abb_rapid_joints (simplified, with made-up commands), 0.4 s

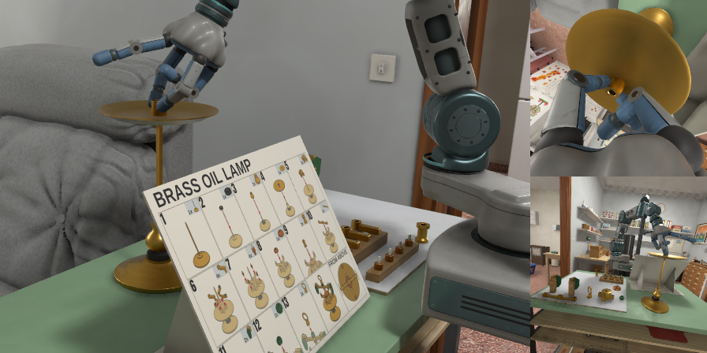R joints 29 -60 14 84 -13 53 -106, 610 232 312, 32 36 -87, -85 52 -10, 19, tips 0 -32 158, -23 0 98, 0 6 152, -126 0 136. Torso joints 589. Base. Camera -136 1074 498, 52 -81 -26, -84 -55 4
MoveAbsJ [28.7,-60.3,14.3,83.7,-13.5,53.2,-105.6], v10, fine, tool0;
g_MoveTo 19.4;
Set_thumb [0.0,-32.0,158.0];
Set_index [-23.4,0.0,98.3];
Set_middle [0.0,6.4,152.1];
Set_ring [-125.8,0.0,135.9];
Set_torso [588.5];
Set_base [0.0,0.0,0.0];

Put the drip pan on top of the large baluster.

MoveAbsJ [29.2,-61.1,14.4,85.4,-12.4,51.3,-106.7], v30, fine, tool0;
g_MoveTo 4.6;
Set_thumb [0.0,-21.7,154.4];
Set_index [-23.4,0.0,98.9];
Set_middle [0.0,-5.5,144.2];
Set_ring [-125.7,0.0,136.1];
